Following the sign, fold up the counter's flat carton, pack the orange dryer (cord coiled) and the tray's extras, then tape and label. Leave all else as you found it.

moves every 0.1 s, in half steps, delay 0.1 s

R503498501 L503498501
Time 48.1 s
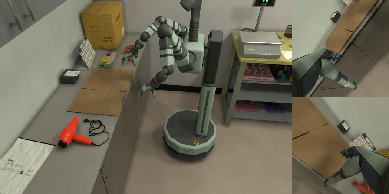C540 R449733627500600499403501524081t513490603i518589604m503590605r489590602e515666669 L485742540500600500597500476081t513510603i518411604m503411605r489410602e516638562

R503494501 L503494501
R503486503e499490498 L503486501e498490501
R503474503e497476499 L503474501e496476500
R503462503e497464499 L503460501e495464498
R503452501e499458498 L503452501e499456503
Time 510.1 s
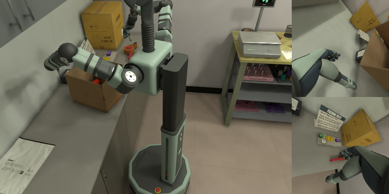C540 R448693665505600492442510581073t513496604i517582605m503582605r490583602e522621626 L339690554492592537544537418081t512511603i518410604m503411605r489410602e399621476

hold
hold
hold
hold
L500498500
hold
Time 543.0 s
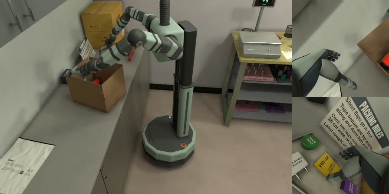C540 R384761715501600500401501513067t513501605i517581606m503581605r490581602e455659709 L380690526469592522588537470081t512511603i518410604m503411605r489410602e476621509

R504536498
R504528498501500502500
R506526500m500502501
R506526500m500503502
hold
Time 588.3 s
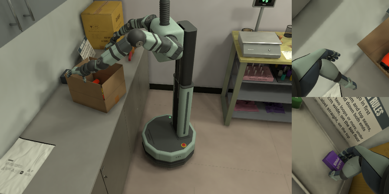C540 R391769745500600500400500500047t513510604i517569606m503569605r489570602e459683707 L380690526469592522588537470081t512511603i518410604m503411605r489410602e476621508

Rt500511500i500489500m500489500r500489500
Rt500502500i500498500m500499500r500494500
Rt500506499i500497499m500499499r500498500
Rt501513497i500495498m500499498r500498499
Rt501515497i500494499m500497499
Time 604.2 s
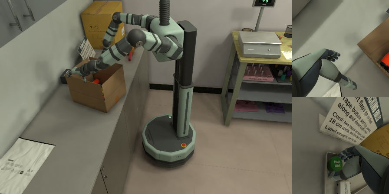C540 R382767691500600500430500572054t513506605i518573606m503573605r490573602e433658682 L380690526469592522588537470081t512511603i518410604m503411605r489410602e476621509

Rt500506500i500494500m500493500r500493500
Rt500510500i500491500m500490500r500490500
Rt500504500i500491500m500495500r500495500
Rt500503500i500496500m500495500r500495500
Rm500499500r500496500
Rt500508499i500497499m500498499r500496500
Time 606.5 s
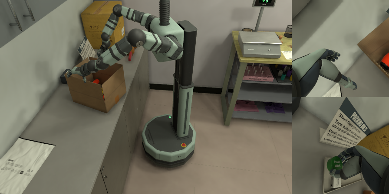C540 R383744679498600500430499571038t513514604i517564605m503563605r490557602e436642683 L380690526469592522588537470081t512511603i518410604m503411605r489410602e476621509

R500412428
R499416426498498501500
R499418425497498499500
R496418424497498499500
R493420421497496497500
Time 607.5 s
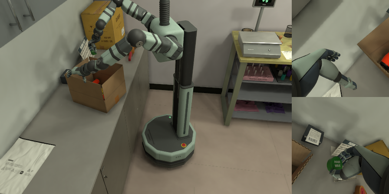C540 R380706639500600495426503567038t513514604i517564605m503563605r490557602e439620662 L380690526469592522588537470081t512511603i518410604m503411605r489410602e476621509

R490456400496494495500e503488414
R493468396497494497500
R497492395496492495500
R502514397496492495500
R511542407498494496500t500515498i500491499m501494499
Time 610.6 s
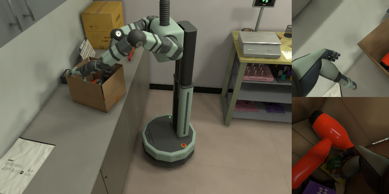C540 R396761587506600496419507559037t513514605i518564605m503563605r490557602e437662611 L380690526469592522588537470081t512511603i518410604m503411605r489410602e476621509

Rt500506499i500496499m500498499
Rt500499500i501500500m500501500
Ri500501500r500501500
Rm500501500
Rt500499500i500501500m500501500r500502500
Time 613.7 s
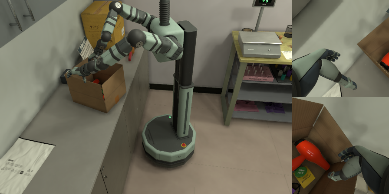C540 R390712598504600497408505539055t513506605i518573606m504574605r490574602e438621635 L380690526469592522588537470081t512511603i518410604m503411605r489410602e476621509

R506454593501486497500
R510484602501490497500
R512510606501494497500
R515532602501496497500
R515544598501496497500
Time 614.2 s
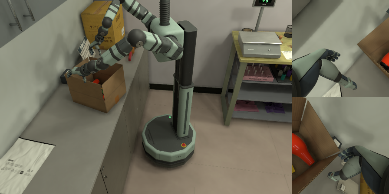C540 R391702622505600498404506528055t513506605i518573606m504574605r490574602e443613660 L380690526469592522588537470081t512511603i518410604m503411605r489410602e476621509

R516554595
R516558591
R516562589499500498500e504548576
R515564587499498498500e508554577
R513566588e513556573
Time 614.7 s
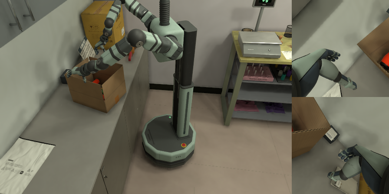C540 R394716646507600499404507527055t513506605i518573606m504574605r490574602e445621681 L380690526469592522588537470081t512511603i518410604m503411605r489410602e476621509

R512564586e520554568
R512566586499498498500
R511566584
R509566583500498500500
R507566584500498500500
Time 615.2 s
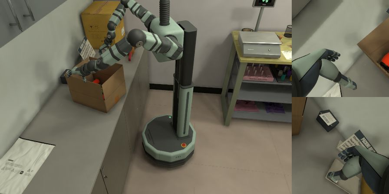C540 R396734669509600498404509525055t513506605i518573606m504574605r490574602e452635700 L380690526469592522588537470081t512511603i518410604m503411605r489410602e476621509

R507564584500496500500
R507562584
R505552574500496500500
R504540557
R502520530
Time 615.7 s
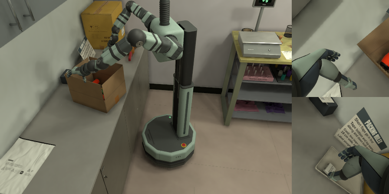C540 R397750691509600498403509523055t513506605i518573606m504574605r490574602e459648710 L380690526469592522588537470081t512511603i518410604m503411605r489410602e476621509

hold
hold
R504496498
hold
hold
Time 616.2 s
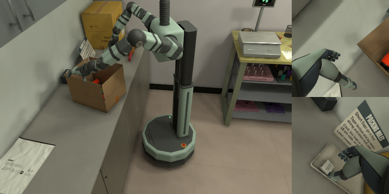C540 R397753695509600498403509522055t513506605i518573606m504574605r490574602e460649711 L379690526469592522588537470081t512511603i518410604m503411605r489410602e476621509

hold
hold
hold
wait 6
R504524500m500499500r500499500
R506548504t500503500i500497500m500496500r500496500
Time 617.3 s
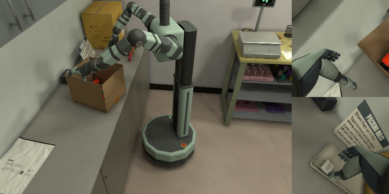C540 R397753695509600498403509522055t513506605i518573606m504574605r490574602e460649711 L379690526469592522588537470081t512511603i518410604m503411605r489410602e476621509

R506554504t500504500i500498500m500499500
R503542501t499500500i499500500m500499500r500499500
R502530499t500502500i500498500m500498500r500499500
R503522501t500504500i500497500
R502512499t500500499i500499500m500499500
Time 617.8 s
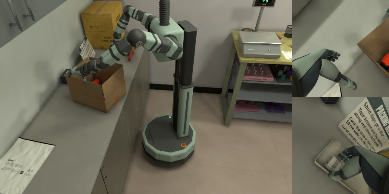C540 R398766696509600498403509522050t513508605i518571606m504571605r490571602e453655707 L379690526469592522588537470081t512511603i518410604m503411605r489410602e476621509

Rt500502500i500499500m500499500
Rt500499500
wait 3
R506498498
R505498496
hold
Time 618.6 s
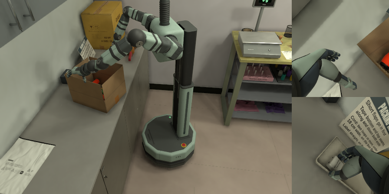C540 R398767695509600498403509522047t513509605i518569606m504569605r490570602e452656706 L379690526469592522588537470081t512511603i518410604m503411605r489410602e476621509

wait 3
Rt500501500m500499500
Rt500504500i500496500m500496500r500496500
Rt500508500i500492500m500492500r500493500
Rt500510500i500490500m500490500r500490500
Rt500501500i500499500m500499500
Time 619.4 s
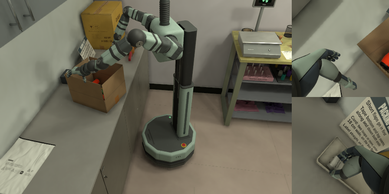C540 R398767695509600498403509522037t513514605i518564606m504564605r490566603e452656706 L380690526469592522588537470081t512511603i518410604m503411605r489410602e476621509

Rt500505499i500497499m500499499r500494500
Rt500511498i500495499m500498499
Rt501515497i500492498m500496499r500497499
Rr500496499
Rt500514497i500491498m500495499
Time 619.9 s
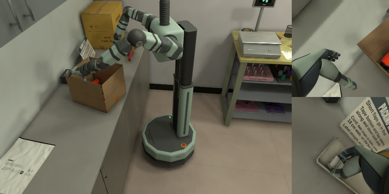C540 R398767695509600498403509522032t513517604i518562605m504561605r490560603e452656706 L379690526469592522588537470081t512511603i518410604m503411605r489410602e476621509

Rr500497499
Rm500496499
hold
hold
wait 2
R504484498
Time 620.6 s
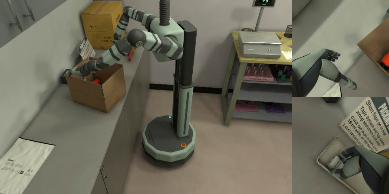C540 R398767695509600498403509522032t514517604i518561605m504561605r489559602e452656706 L379690526469592522588537470081t512511603i518410604m503411605r489410602e476621509

R503468497e519488514
R505444485501500502500
R507426471501502502500
R508412453502504504500
R508406442503504503500
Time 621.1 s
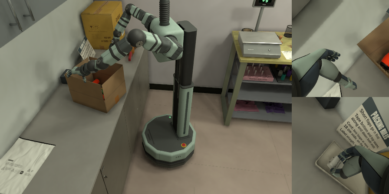C540 R398757692508600498403508522032t514517604i518561605m504561605r489559602e458651710 L379690526469592522588537470081t512511603i518410604m503411605r489410602e476621509

R505404435
R501406430503502501500e482444473
R499412425503504501500e470440459
R498416423
R498420418502502499500
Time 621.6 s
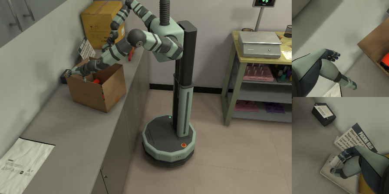C540 R399733676506600500403505526032t514517604i518561605m504561605r489559602e457638706 L379690526469592522588537470081t512511603i518410604m503411605r489410602e476621509

R494422414
R492426410501502502500
R490430409501502502500t498514497i499492499
R491436406
R488440403
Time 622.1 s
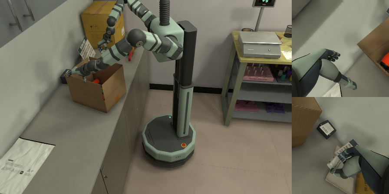C540 R397714653505600501404505527032t513517604i518561605m504561605r489559602e449621687 L379690526469592522588537470081t512511603i518410604m503411605r489410602e476621509

R489446401500502500500
R488452399e482476406
R486460395e481486404
R486468393500502500500e482494401
R487480391502502499500
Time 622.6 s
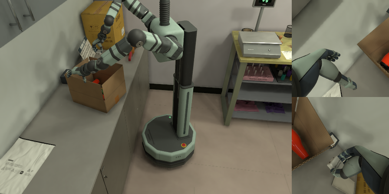C540 R393701627506600502404505528032t512517604i517561605m504561605r489560602e445612663 L380690526469592522588537470081t512511603i518410604m503411605r489410602e476621509

R489496392501502497500
R493518395501504497500
R496540402
R503566420502506499500
R510584442501508497500
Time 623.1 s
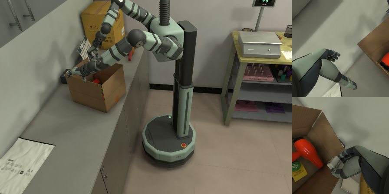C540 R391703599508600503405507531032t512517604i517561605m504561605r489560602e442616636 L380690526469592522588537470081t512511603i518410604m503411605r489410602e476621509

R516598465501510497500
R519604483502508499500
R523608499502508499500t501514497
R525608509502508499500
R527608517502508499500
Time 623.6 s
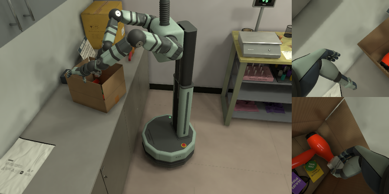C540 R395729589510599504408508538032t512517604i517561605m504561605r489560602e437634620 L380690526469592522588537470081t512511603i518410604m503411605r489410602e476621509

R526604521504508498500
R525594522502506499500e489576489
R518580516502504499500e493568494
R509558511
R504536505500502500500
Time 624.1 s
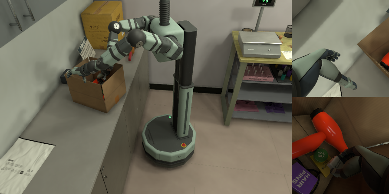C540 R401755593512599506411508544032t513517604i517561605m504561605r489560602e434652616 L380690526469592522588537470081t512511603i518410604m503411605r489410602e476621509

R502516504
hold
hold
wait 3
R500500504
hold
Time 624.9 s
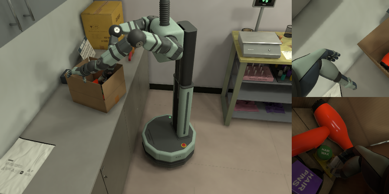C540 R401760594512599506411508545032t513517604i517561605m504561605r489560602e435657615 L380690526469592522588537470081t512511603i518410604m503411605r489410602e477621509

hold
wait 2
Rt499509498i500495499m500497499r500499500
Rt500502500i500499500m500499500
Rt500499500i500501500m500501500r500501500
hold
